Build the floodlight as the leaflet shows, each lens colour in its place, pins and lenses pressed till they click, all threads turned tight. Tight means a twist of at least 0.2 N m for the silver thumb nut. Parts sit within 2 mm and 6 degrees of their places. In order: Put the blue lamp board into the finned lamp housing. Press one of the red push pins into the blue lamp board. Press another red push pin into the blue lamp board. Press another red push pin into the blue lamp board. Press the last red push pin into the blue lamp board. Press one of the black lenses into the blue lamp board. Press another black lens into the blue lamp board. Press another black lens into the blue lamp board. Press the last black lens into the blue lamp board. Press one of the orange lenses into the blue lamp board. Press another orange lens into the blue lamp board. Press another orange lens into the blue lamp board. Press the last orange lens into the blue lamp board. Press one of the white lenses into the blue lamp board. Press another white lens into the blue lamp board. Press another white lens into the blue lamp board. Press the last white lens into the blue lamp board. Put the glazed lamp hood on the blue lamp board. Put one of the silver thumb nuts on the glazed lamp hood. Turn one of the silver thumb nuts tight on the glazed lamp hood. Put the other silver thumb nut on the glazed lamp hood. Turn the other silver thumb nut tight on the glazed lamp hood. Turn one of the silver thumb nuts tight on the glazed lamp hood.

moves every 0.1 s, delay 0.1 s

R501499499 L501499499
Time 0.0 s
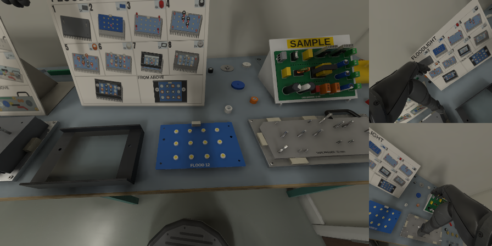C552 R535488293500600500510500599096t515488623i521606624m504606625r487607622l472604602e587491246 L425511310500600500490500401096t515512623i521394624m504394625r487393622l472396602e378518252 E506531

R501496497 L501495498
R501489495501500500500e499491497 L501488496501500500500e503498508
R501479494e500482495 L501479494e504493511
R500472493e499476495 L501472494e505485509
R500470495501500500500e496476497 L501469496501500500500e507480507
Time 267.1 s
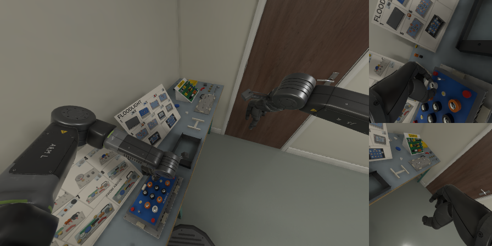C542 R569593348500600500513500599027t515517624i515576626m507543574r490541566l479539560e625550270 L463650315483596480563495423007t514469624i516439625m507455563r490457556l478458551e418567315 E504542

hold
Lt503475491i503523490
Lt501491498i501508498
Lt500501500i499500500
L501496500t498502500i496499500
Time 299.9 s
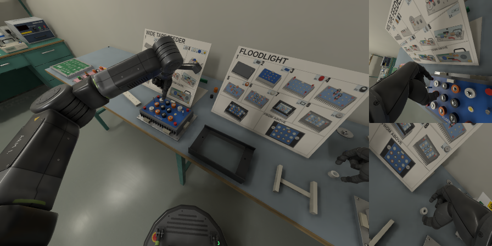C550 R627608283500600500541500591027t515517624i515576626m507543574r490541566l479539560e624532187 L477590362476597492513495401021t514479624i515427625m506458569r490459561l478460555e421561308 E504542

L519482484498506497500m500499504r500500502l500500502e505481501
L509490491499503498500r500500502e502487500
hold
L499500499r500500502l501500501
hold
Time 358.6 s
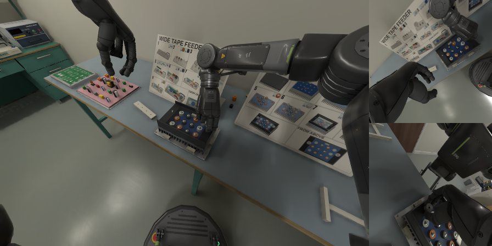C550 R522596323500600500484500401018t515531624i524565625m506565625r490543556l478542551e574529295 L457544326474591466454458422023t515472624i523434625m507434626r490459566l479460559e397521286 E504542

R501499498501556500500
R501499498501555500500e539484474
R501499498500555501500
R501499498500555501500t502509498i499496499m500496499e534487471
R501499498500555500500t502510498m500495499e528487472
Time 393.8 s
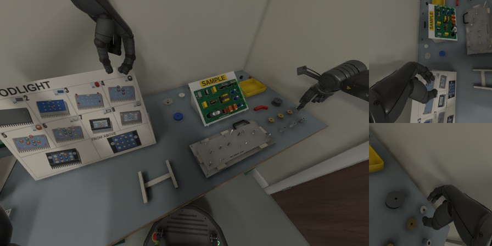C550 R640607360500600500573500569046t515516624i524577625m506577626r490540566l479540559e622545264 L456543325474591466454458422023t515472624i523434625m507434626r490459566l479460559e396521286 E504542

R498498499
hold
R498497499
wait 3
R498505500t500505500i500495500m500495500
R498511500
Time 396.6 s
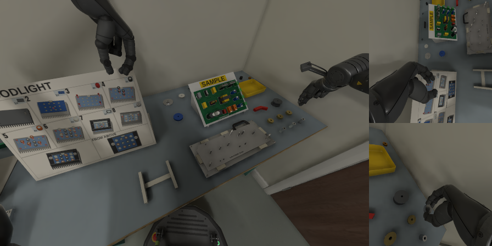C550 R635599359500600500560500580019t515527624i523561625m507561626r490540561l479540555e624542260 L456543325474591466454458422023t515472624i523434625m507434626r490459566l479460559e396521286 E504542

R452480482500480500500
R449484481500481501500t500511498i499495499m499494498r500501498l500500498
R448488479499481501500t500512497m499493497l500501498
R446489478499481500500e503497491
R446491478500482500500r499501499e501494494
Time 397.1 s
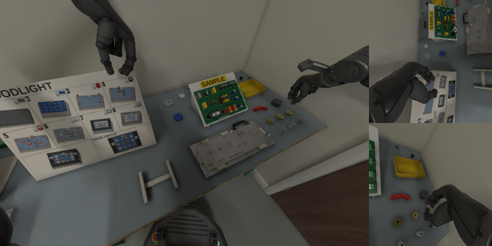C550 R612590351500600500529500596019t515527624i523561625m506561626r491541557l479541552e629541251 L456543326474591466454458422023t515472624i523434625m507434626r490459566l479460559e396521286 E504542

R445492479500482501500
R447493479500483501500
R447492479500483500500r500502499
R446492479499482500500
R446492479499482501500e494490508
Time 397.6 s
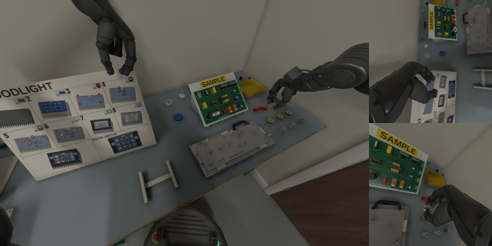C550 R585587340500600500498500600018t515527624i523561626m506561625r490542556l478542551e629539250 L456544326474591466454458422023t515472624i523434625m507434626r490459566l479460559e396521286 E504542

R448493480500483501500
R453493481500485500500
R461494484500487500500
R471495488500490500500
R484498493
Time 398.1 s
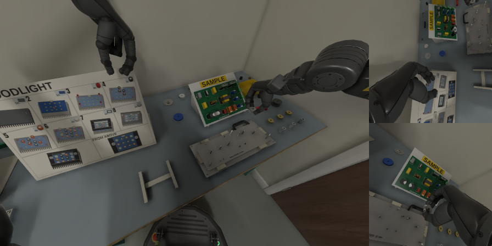C550 R560584331501600500470500595018t515527624i523561626m506561625r490543556l478542551e626535254 L456543326474591466454458422023t515472624i523434625m507434626r490459566l479460559e397521286 E504542

R494498497500498501500
hold
hold
hold
hold
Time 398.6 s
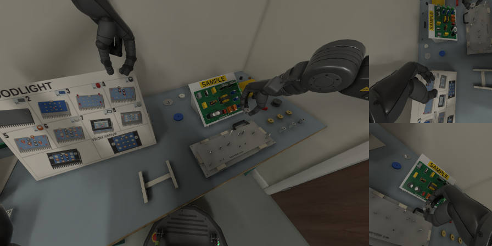C550 R556583329500600500465500594018t515527624i523561626m506561625r490543556l478542551e625534255 L456543326474591466454458422023t515472624i523434625m507434626r490459566l479460559e396521286 E504542

Rt499511497m500493497
R500500500
hold
hold
R500498499
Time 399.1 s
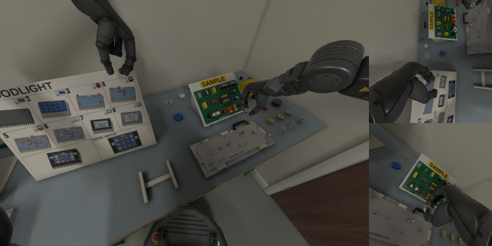C550 R556583329500600500466500594018t514527624i523561626m506561625r490543556l478542551e625534256 L456543326474591466454458422023t515472624i523434625m507434626r490459566l479460559e396521286 E504542

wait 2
B498502503
B492508514
B484517529
B475526543
B467533555
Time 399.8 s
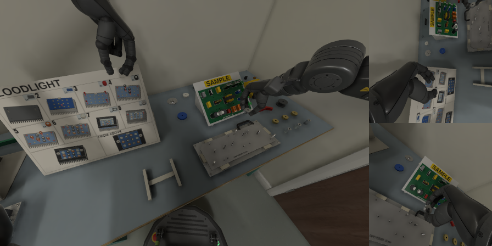C550 R555584329499600500466500594018t514527624i523561625m506561625r490543556l478542551e623534254 L456543325474590466455457422023t515472624i523434625m507434626r490459566l479460559e394521285 E504542

B461538565
B457541573
B455542575
B455542575
B457540571
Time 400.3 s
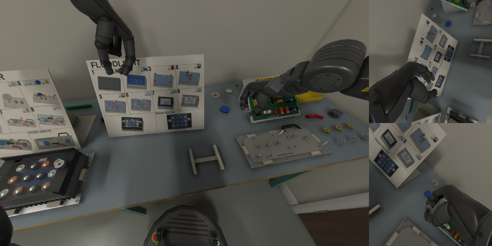C550 R556583329500600500466500594018t514527624i523561625m506561625r490543556l478542551e626534255 L456543325474591466454458422023t515472624i523434625m507434626r490459566l479460559e397521285 E504542

B461537566
B468531555
B476524542
B484516527
B493508513
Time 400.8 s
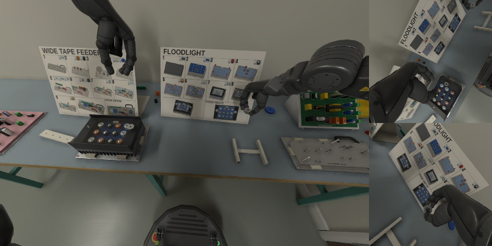C550 R557583330500600500465500594018t514527624i523561625m506561625r490543556l478542551e627534256 L457543326475591466454458421023t515472624i523434625m507434626r490459566l479460559e398521287 E504542

B500506509
Rt501511497m500492496 B505515519
B507529537
B509541552
B510550563
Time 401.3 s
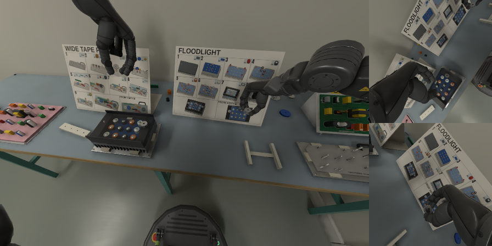C550 R555584330499600500466500594018t514527624i523560625m506560625r490543556l478542551e622534256 L456543326473590466455457422023t515472624i523434625m507434626r490459566l479460559e393521286 E504542

B512556570
B512557572
B511556572
B510553567
B509546558
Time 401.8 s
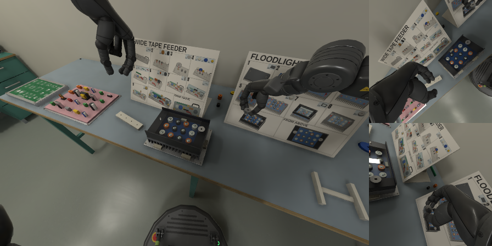C550 R556583329500600500466500594018t515527624i523560625m506560625r490543556l478542551e625534255 L456544325474590466454458422023t515472624i523434625m507434626r490459566l479460559e397521285 E504542

B508536546
B506524532
B503511516
hold
hold
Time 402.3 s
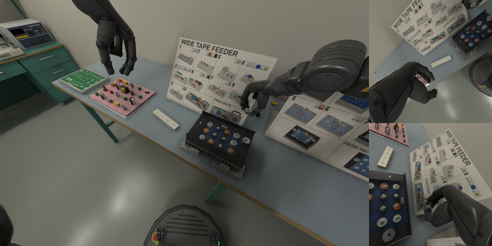C550 R557583329500600500466500594018t515527624i523560625m506560625r490543556l478542551e627534254 L457544325475591466454458422023t515472624i523434625m507434626r490459566l479460559e399521285 E504542

hold
hold
hold
hold
hold
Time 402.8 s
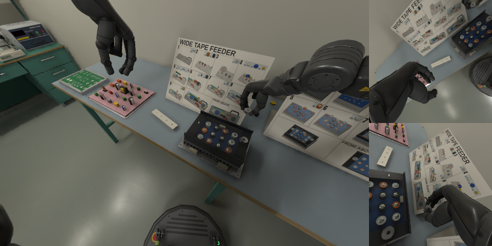C550 R556583329500600500466500594018t515527624i523560625m506560625r490543556l478542551e625534256 L456543326474591466454458422023t515472624i523434625m507434626r490459566l479460559e397521286 E504542

hold
hold
hold
R486500499500496500500
R472501498500491500500
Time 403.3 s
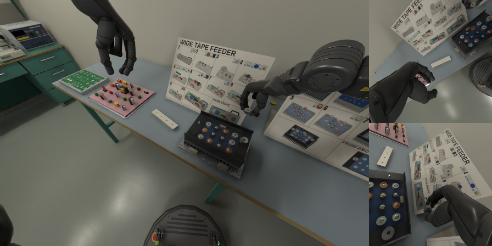C550 R556583329500600500466500594018t515527624i523560625m506560625r490543556l478542551e625534256 L456543326474591466454458422023t515472624i523434625m507434626r490459566l479460559e396521286 E504542

R458503497500487500500
R449504496500484500500
R443505496500482500500e472491534
R443506496500481500500e470493534
R446508496501481500500e470497532
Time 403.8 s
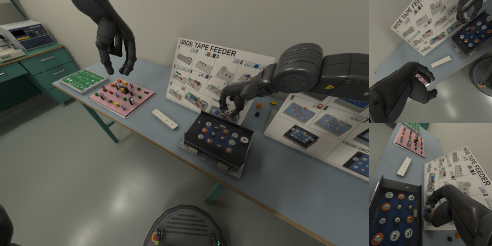C550 R535585328500600500445500583018t515527624i523560625m506560625r490543556l478542551e616531268 L456543326474591466454458422023t515472624i523434625m507434626r490459566l479460559e397521286 E504542

R451510496501482501500e471501529
R465512497500485501500e479506522
R479513498500489501500
R492509498500494501500
hold
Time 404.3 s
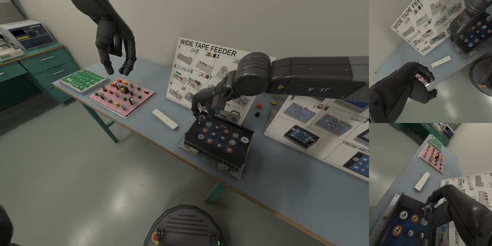C550 R514591327500600500424500565018t515527624i523560625m506560625r490543556l478542551e604532281 L457543325474591466454458422023t515472624i523434625m507434626r490459566l479460559e397521286 E504542

hold
hold
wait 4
R501499499
hold
hold
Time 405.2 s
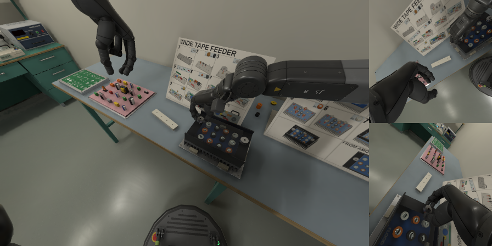C550 R514592327500600500422500563018t515527624i523560625m506560625r490543556l478542551e604533281 L456543325474591466454458422023t515472624i523434625m507434626r490459566l479460559e397521286 E504542

hold
R499501500 L502499510
R498502501500500499500 L503499521
R499503501 L504500526
R500503500 L503499523
R500503498 L502499514
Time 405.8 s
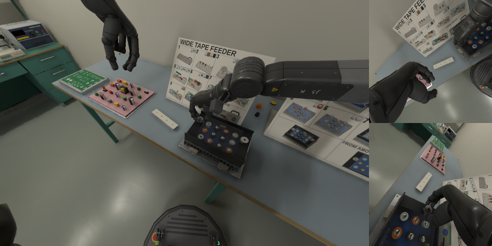C550 R513593328500600500422501563018t515527624i523560625m506560625r490543556l478542551e603533282 L457543332474590466454458422023t515472624i523434625m507434626r490459566l479460559e401521289 E504542

R500502497501502500500
R500501498501510500500
R501500499500520500500t501512498i500496498m499494498
R501500499499532500500e489491505
R501500499499541500500
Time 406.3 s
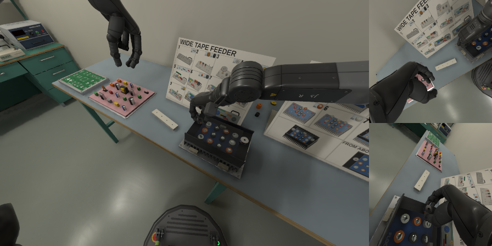C550 R513594328500600500432500573018t514527624i523560625m506560624r490543556l478542551e602532282 L458544336474591466454458422023t515472624i523434625m507434626r490459566l479460559e403521290 E504542

R501500499500548500500
R501501499500553500500
R501500499500556499500
R501500499500557499500e447488518
R501500499500556499500
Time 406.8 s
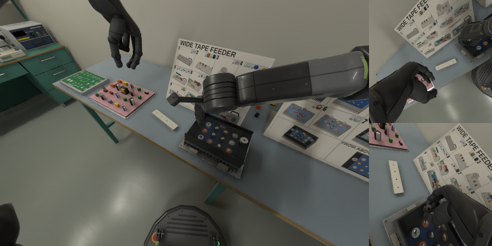C550 R514595328500600499509501600018t515527625i524561625m505560625r490543556l478542551e587527289 L458544337474591466454458422023t515472624i523434625m507434626r490459566l479460559e403521291 E504542

R501500498500556499500 L501498499
R501500498500556500500
R501500498500557500500e457504509
R501500497499556500500e459494502
R500500498499557500500
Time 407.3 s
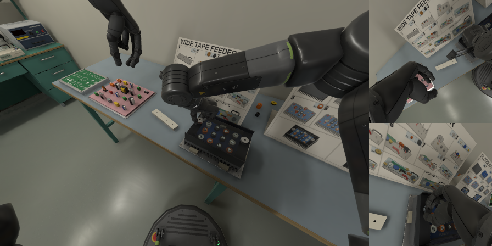C550 R514594328500600500588500548018t514527625i524560625m505560625r490543556l478542551e565525295 L458543336474591466454458422023t515472624i523434625m507434626r490459566l479460559e403521290 E504542

R500500498500557500500
R500500498500556500500
R500500498500556500500e493523508
R500500498500556501500
R500500498500555501500e502510504
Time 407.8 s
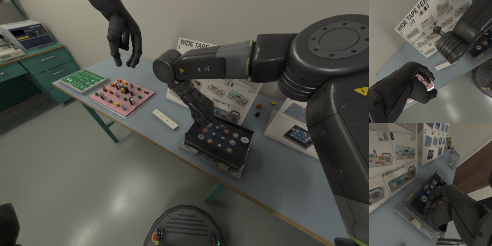C550 R514595327500600500588500452018t515527625i524561625m505560625r490543556l478542551e553530298 L458544336474591466454458422023t515472624i523434625m507434626r490459566l479460559e403521290 E504542

R499500498500556501500
R499500499500557501500e517503501
R500501499500557501500
R500500499500557501500
R500499499500556501500
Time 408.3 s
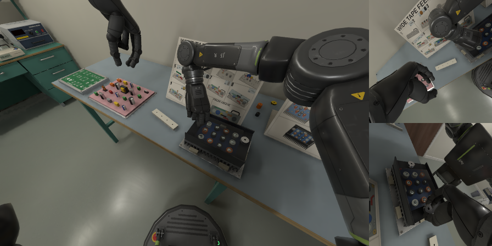C550 R514594326500600500509500400018t515527625i524561625m505559625r490543556l478542551e560532298 L458543336474591466454458422023t515472624i523434625m507434626r490459566l479460559e403521290 E504542

R500500499500556501500
R500500500500556500500
R500500500500556500500
R500500500500556501500
R500500500501555501500
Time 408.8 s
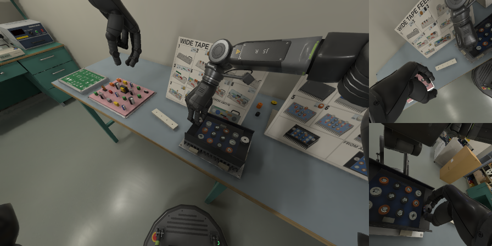C550 R513594327501600500421501438018t515527625i524561625m505559625r490543556l478542551e582528292 L458543336474591466454458422023t515472624i523434625m507434626r490459566l479460559e403521290 E504542

R500500500501555500500
R500500499500549500500
R500500499500540501500
R500499499500529501500
R500497499501521500500
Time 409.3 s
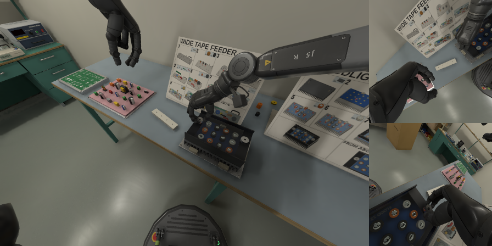C550 R513594327500600500402500521018t515527625i524561625m505559625r490543556l478542551e590512279 L458543336474591466454458422023t515472624i523434625m507434626r490459566l479460559e403521290 E504542

R500497499501512500500
R500497499
R500497499500501500500
hold
hold
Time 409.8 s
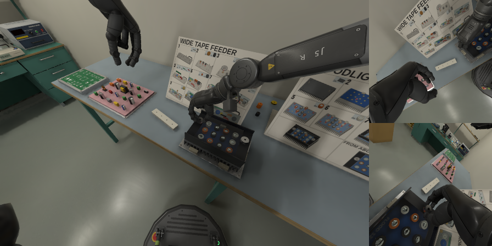C550 R513594327500600500409500541018t515527625i524561625m505560625r490543556l478542551e585504275 L458543336474591466454458422023t515472624i523434625m507434626r490459566l479460559e403521290 E504542

R500499499500501500500t500508498i499497499m501496498
R500500499500502500500t500502500i500499500m500499500
R500500499500503500500t500499500i500501500m500501500
Rt500499500i500502500m499501500
R502500498500495500500t500499500i500502500m500502500
R503500497500485500500t501498500i500503500m500503500
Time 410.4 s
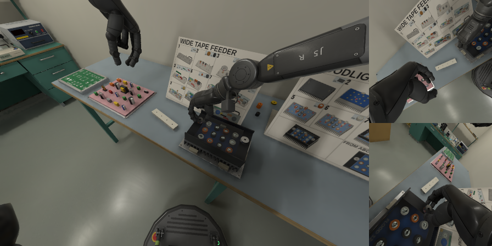C550 R513594327500600500410500544021t514525625i524562625m505561625r490543556l478542551e584503275 L458543336474591466454458422023t515472624i523434625m507434626r490459566l479460559e403521290 E504542

R503500498500469500500t501495500i500506500m500508500r500499502l500499501
R503499500500455500500t501498499i500506500m500509499r500498504l500498503
R502499501500448500500m501507500r500497505l501497504
R501499500500446500500t500502499m501502500r500499506l501499505 L500499499
R499499499500446500500t500501500i500501500
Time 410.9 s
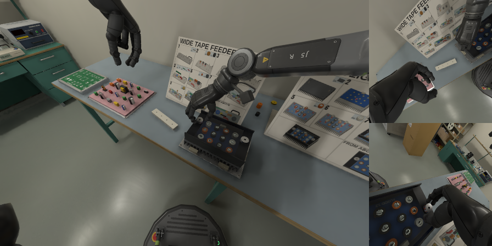C550 R514594327500600500401500487032t515522624i524569625m506571625r490541560l478540554e591522284 L458543336474591466454458422023t515472624i523434625m507434626r490459566l479460559e403521290 E504542

R499499499500445500500r500500504l500500503e460522526 Le500501501
R499499499500445500500m500499500 Le500497499
R499499499500445500500r500500502l500500502
R500500498500445499500r500500501
R500500498500446499500
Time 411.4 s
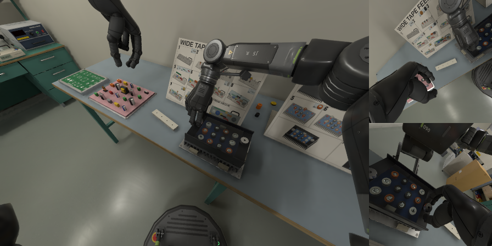C550 R514595328499600501453500411032t515523624i524569625m506570625r490540565l478539559e574534297 L458544336474591466454458422023t515472624i523434625m507434626r490459566l479460559e403521290 E504542

R499499499500446499500
R500499499500445499500
R500499498501445499500
R500499498501445499500
R500498498501445499500
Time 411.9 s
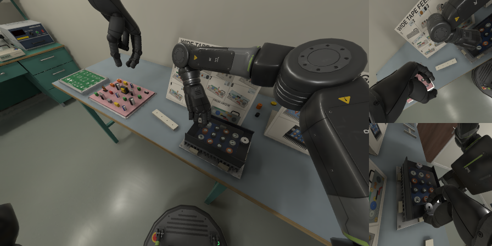C550 R513595328499600499545500411031t515523624i524570625m506570625r490540566l478540559e556536299 L458544336474591466454458422023t515472624i523434625m507434626r490459566l479460559e403521290 E504542

R501498498501446500500
R500499498500446500500e502481493
R501499498500445500500e503472490
R501499498500446500500e508470488
R501498498500447500500
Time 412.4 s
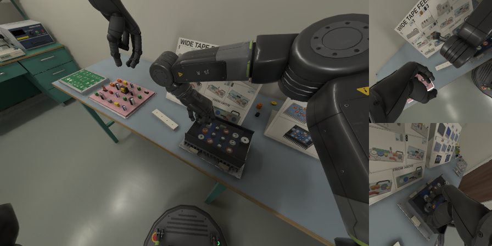C550 R513595327500600500599500487031t515523624i524570625m506570625r490540566l478540559e554527297 L458544336474591466454458422023t515472624i523434625m507434626r490459566l479460559e403521290 E504542

R502499498500446500500
R502499498500446500500
R502499498500446500500
R501499498500446500500
R501499498500446500500e547501488
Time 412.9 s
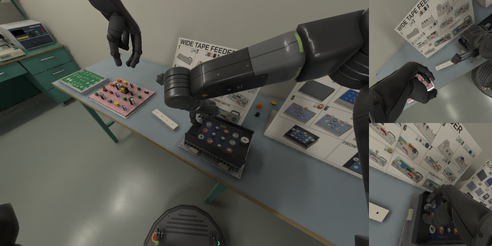C550 R513595327500600500568500573031t515523624i524570625m506570625r490540566l478540559e568519292 L458543336474591466454458422023t515472624i523434625m507434626r490459566l479460559e403521290 E504542

R501499498500446501500
R502499499500447501500
R503499499500447501500e548515483
R503499500500450500500
R502499500500455500500e528508486
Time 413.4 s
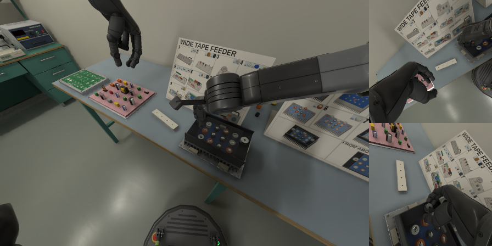C550 R513595327501600500479500598031t515523624i524570625m506570625r490540566l478540559e593523285 L458544336474591466454458422023t515472624i523434625m507434626r490459566l479460559e403521290 E504542

R501499501500461501500
R500498501500467501500
R500499500500477501500
R501499500500488500500
hold
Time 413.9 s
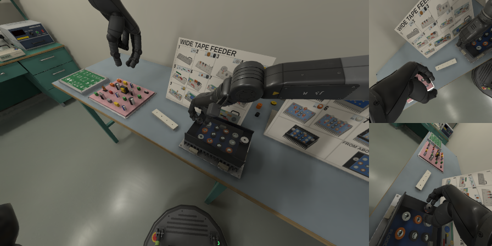C550 R514595327500600500424500565031t515523624i524570625m506570625r490540566l478540559e602528281 L458543336474591466454458422023t515472624i523434625m507434626r490459566l479460559e403521290 E504542

R501499499500500500500
hold
hold
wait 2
R500499499500499500500t500505500i499496500m500496500
R500499498500498500500
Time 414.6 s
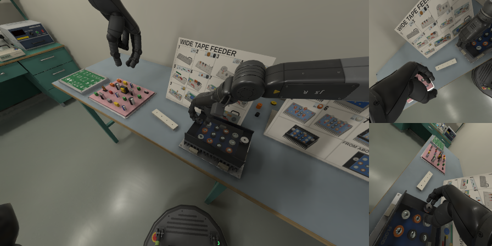C550 R514595327500600500423500563031t515523624i524570625m506570625r490540566l478540559e603529281 L458543336474591466454458422023t515472624i523434625m507434626r490459566l479460559e403521290 E504542

R500499498500497500500m500496500
Rt500504500i500496500m500496500
R500499499500502500500t500504500i500501500m500501500
R500499499500508500500m500501500
R500499499500518500500t500502499i500499499m500498499e492485499
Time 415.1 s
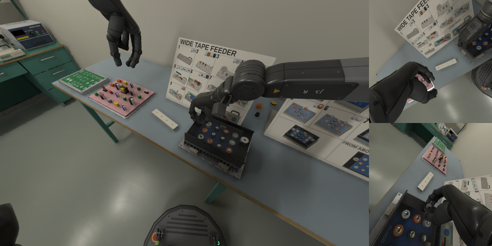C550 R514595327500600500421500562022t515529624i524566625m506566625r490540566l478540559e603529280 L458543336474591466454458422023t515472624i523434625m507434626r490459566l479460559e403521290 E504542

R500500499500526500500t500506498i500496499m500495499r500500498l500500499
R499499498500536499500t501509497i499494499m500493498r500500497l501500497e485488506
R499499498500543499500t501510497
R499499499501549500500t502509498i499495499r500500497
R499499499501553500500r500500497l500500498e456484516
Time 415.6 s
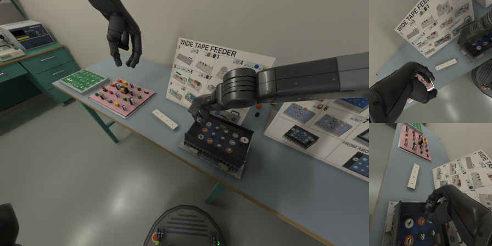C550 R514595327501600499461501592019t514531623i523565625m506565625r490540563l479540557e596524283 L458544336474591466454458422023t515472624i523434625m507434626r490459566l479460559e403521290 E504542

R499499499500555500500l500500498
R499499499500556500500r500500497l500500498e445489515
R499499499500557500500l501501498
R500499499500557500500r500501497l500501498
R500499500499557500500
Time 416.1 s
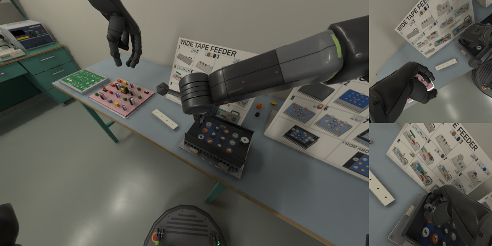C550 R513595327500600500553500585019t515531624i524565625m506565625r490540559l479540554e572518290 L458544336474591466454458422023t515472624i523434625m507434626r490459566l479460559e403521290 E504542

R500499500499556500500l500501498e460509509
R500499500500556500500r499501499
R500499500500557500500e476521510
R500499500500556500500e489535515
R501499500500556500500r500501499
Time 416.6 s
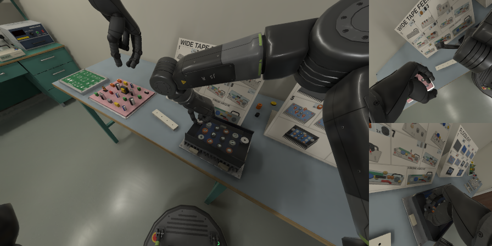C550 R513595327500600500600500501019t515531624i524565625m506565625r490542557l479541552e555523295 L458544336474591466454458422023t515472624i523434625m507434626r490459566l479460559e403521290 E504542

R501499499500556500500
R501499499500556500500
R502499499500556500500
R502499499500556500500e517508501
R502499499500556500500
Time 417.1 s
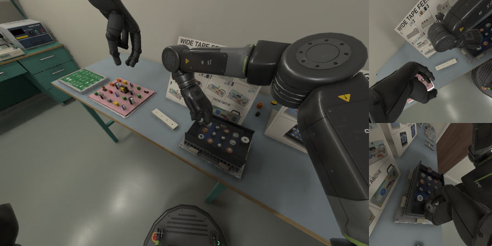C550 R513594327500600500556500417019t515531624i524565625m506565625r490542556l479541551e554535299 L458543336474591466454458422023t515472624i523434625m507434626r490459566l479460559e403520290 E504542

R502499499501557500500
R502499499500556500500
R502499498500556500500
R501499498500556500500
R501499498501556501500
